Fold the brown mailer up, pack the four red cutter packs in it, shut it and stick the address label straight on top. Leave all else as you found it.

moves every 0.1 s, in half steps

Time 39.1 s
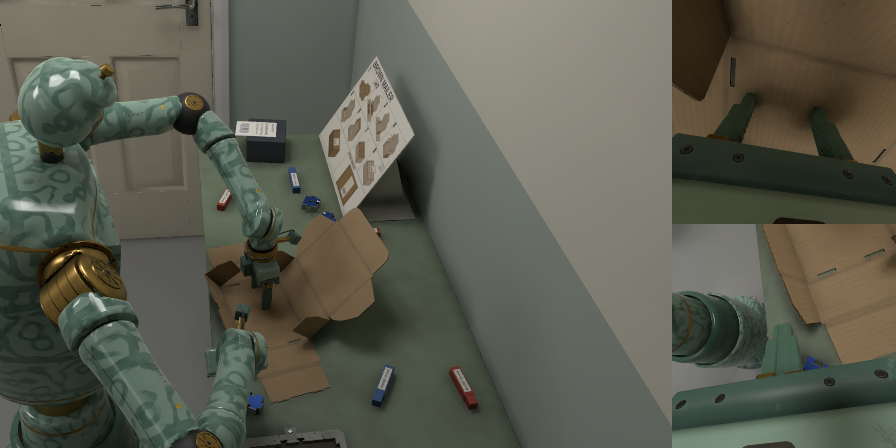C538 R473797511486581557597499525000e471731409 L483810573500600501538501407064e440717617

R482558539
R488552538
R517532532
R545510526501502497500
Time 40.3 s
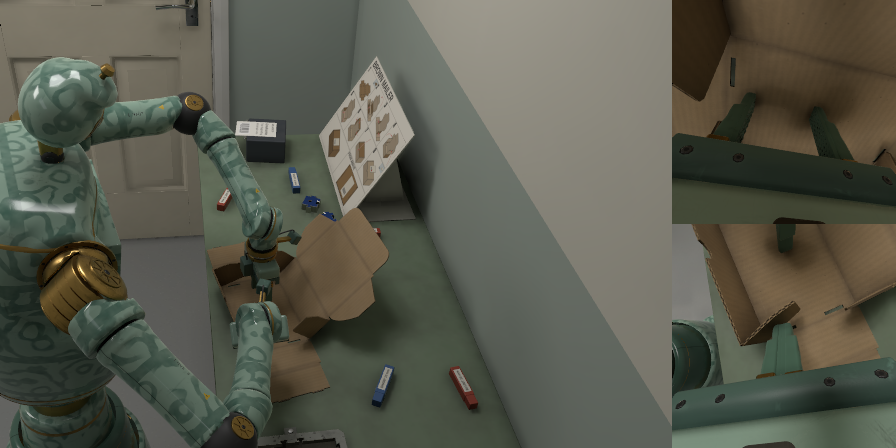C538 R486799534498581559598490518000e481746428 L483810573500600501538501408064e440717617

R481516546480490513500
R470518537469486519500
R464518526464484521500
R467516515463486520500
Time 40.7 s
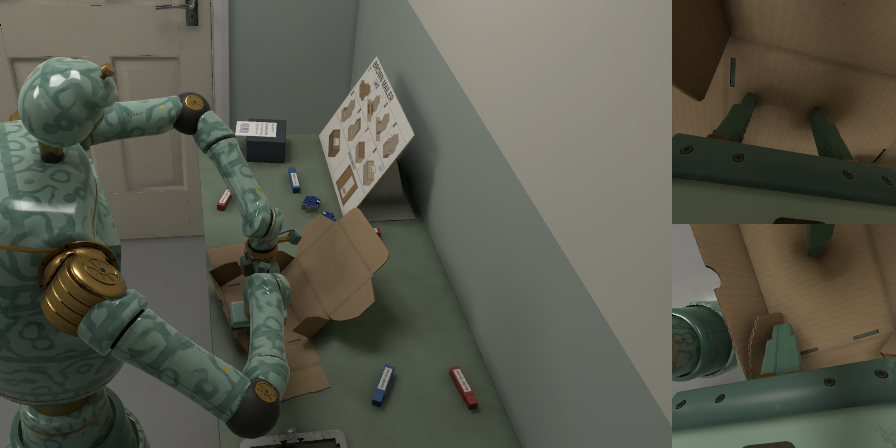C538 R479803541480591537595509528000e489747446 L483810573500600501538501408064e440717617

R481510508477492512500
R496498502495498503500
R513466495512504493500
R528432492526510486510
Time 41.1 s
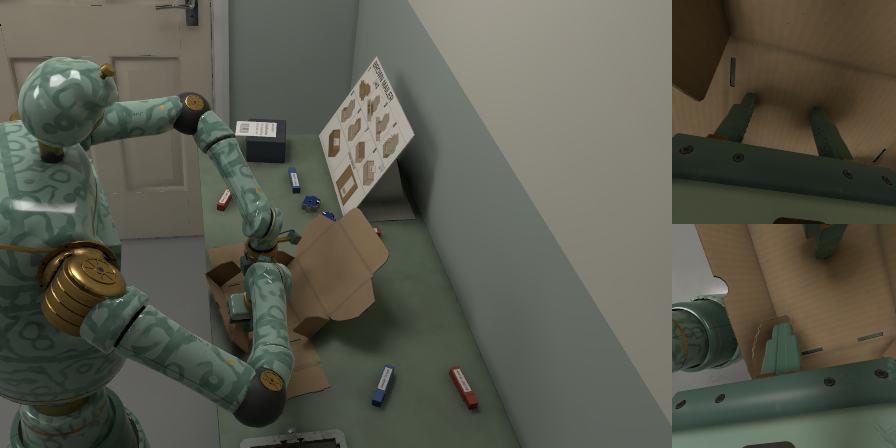C538 R479798541481591538596508528000e491745450 L483810573500600501538501408064e440717617

R533418485532512483506
R534422482525510482540
R536444483496502484533
R539468488467492486540
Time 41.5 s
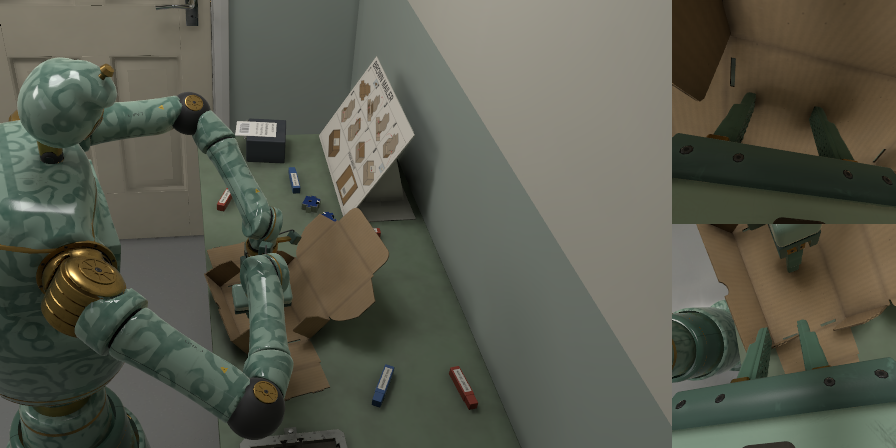C538 R486783537495590544597494525042e491738439 L483810573500600501538501408064e440717617

R539484493453486489540
R539492493447484490540
R543504500448486491539
R541512510457488491500
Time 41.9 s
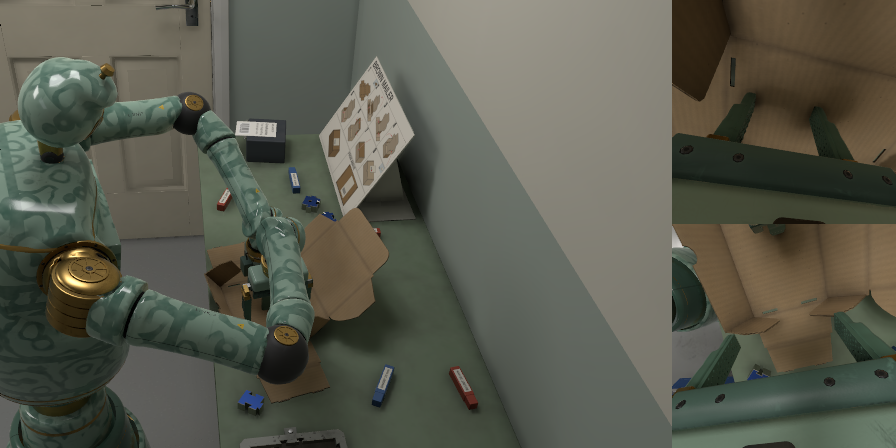C538 R494783536499600507593499537110e499728457 L483810573500600501538501408064e440717617

R527510508475492495500
hold
hold
hold
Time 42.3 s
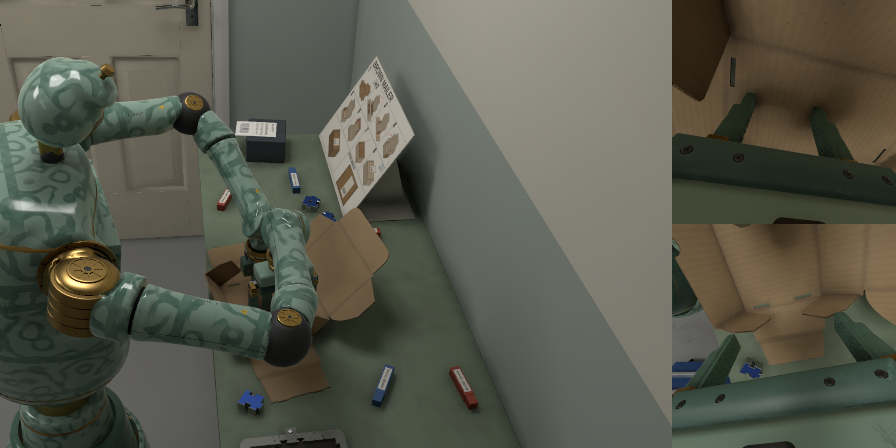C538 R496783537500600500592500539110e500726464 L483810573500600501538501408064e440717617

R492516493506502486500
R483528489511502474500
R486528491509500479500
R500522500505500488500
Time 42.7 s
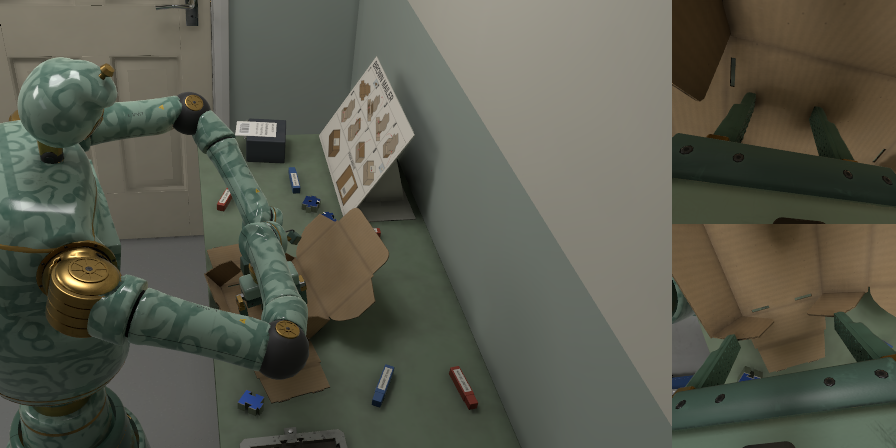C538 R493788535514599506591484538110e499729461 L483810573500600501538501408064e440717617

R513516507502500495500
R523510508501500497500
R528512510502500495500
R528512510502500492500
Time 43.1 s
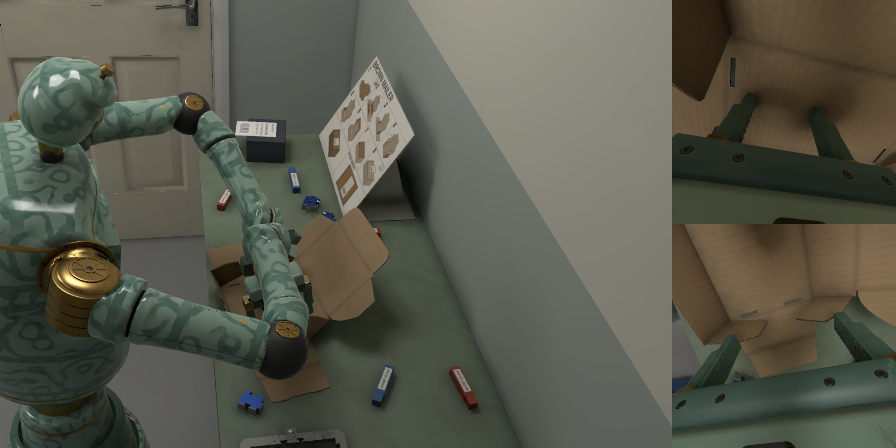C538 R498789537518598507591481538109e499730461 L483810573500600501538501408064e440717617

R525514509504500491500
R524516510504500491500
R517524507498500508500
R506528503491500525496
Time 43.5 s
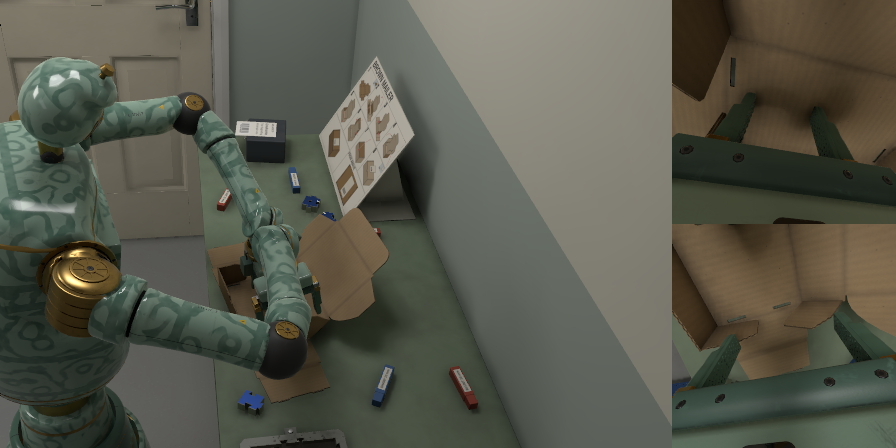C538 R502791538514599506591484538109e498731462 L483810573500600501538501408064e440717617

R497524499491500518500
R494516497499500503487
R490512494
R488516495501500497490
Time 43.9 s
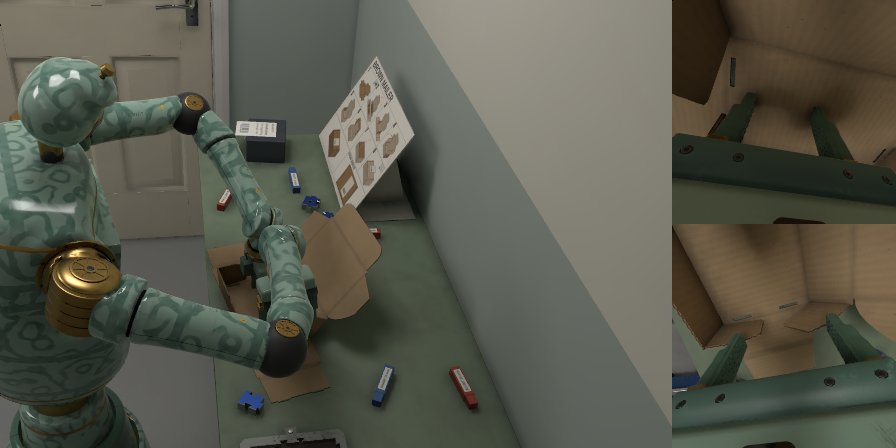C538 R500792538511599505592488538083e498731463 L483810573500600501538501408064e440717617

R486518499
R484518504499498503492
R480520509498500505500
R482520509497500506493
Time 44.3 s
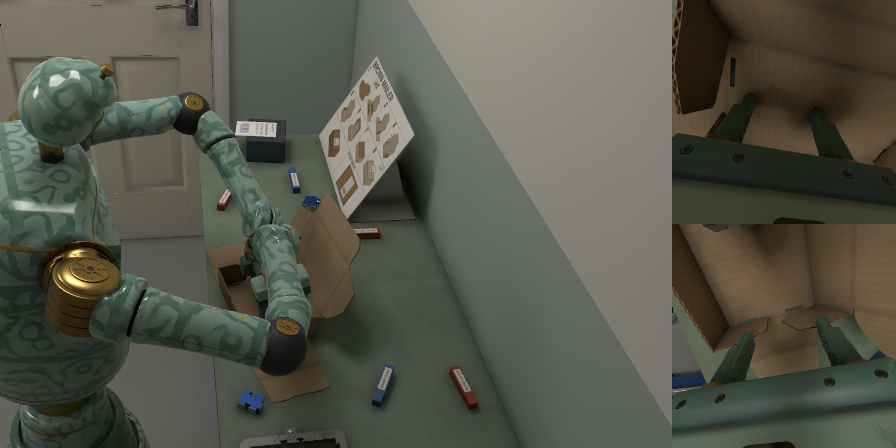C538 R497793539510599504592489538064e498732464 L483810573500600501538501408064e440717617

R481524508497500511500
R483524507496500514495
R483526507493500517500
R486526508491500518500
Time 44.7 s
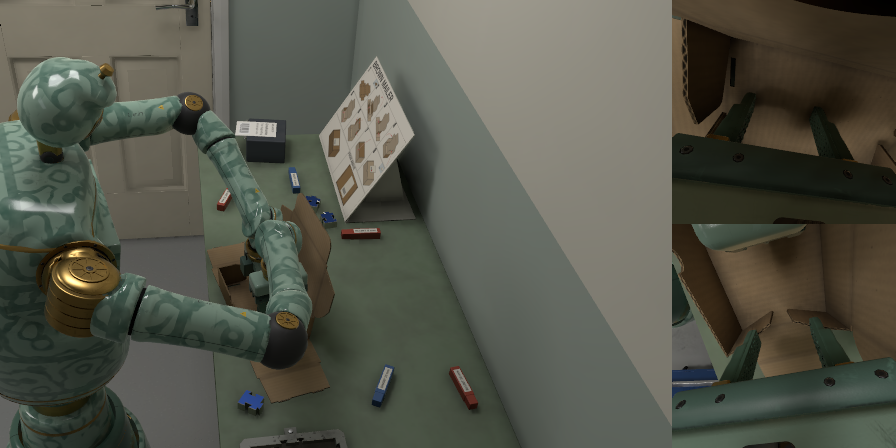C538 R494793541501600501592499539057e498732468 L483810573500600501538501408064e440717617

R492530502
R499532498497500506500
hold
hold
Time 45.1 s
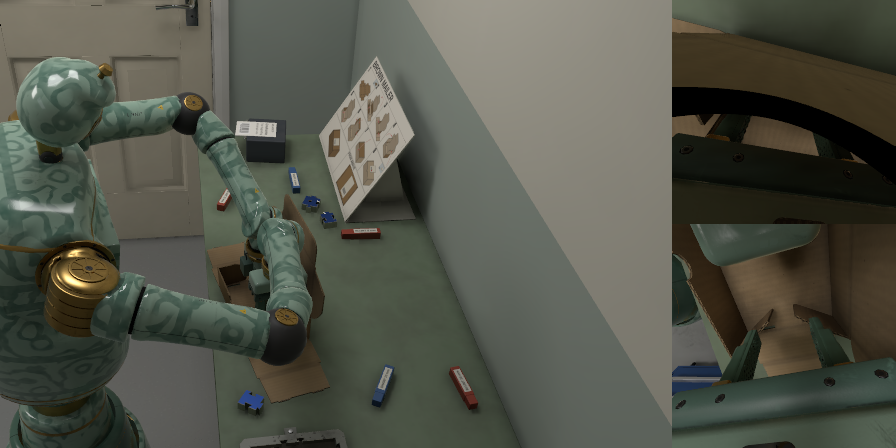C538 R493794542498600500592502539057e498732470 L483810573500600501538501408064e440717617

hold
L499506498
L499482498498500501488
L499444498
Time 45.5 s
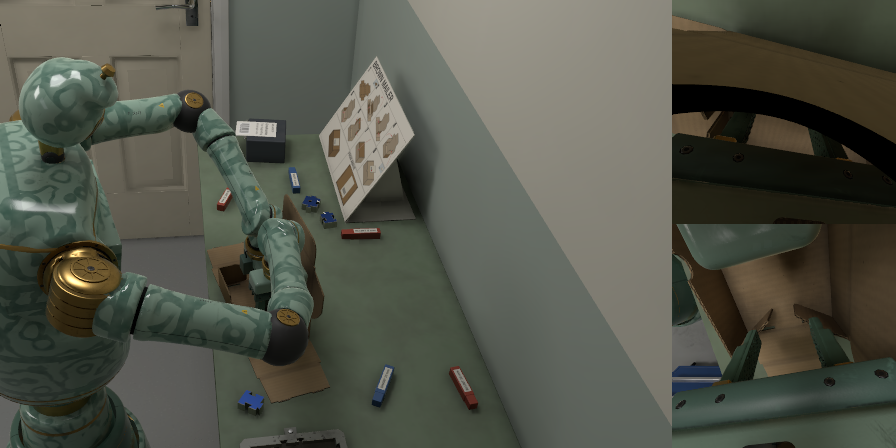C538 R493794542498600500592502539057e498732470 L482807573500600500538500408052e440716618

L501414502500500500483
L499408507
L493414517498502501484
L481442544
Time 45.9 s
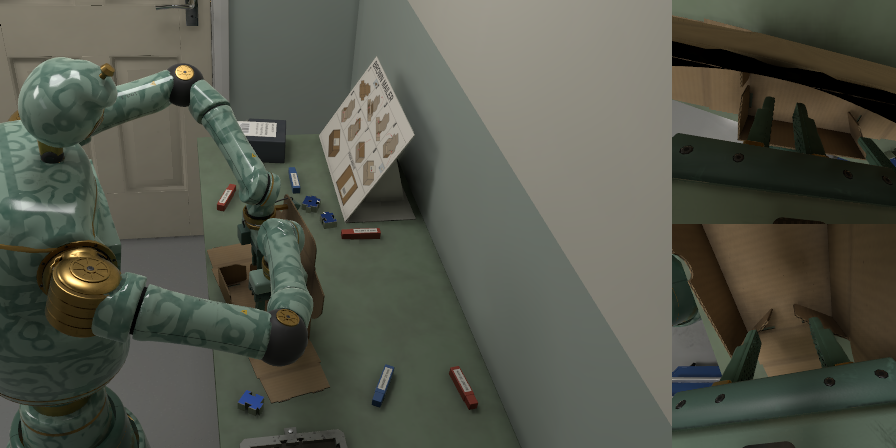C538 R493794542498600500592502539057e498732470 L481787576501600500537499407023e437703622

L468472571501500502486
L461490584
L462498586501500502492
L464510585
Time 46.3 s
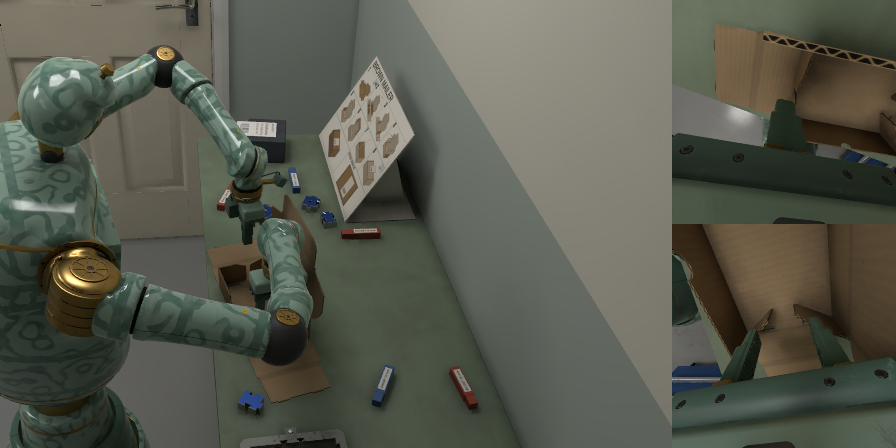C538 R493794542498600500592502539057e498732470 L472785594501600500538500407000e424700636

L464522585
L466534581e443518542
L470544579e448522534
L472548576
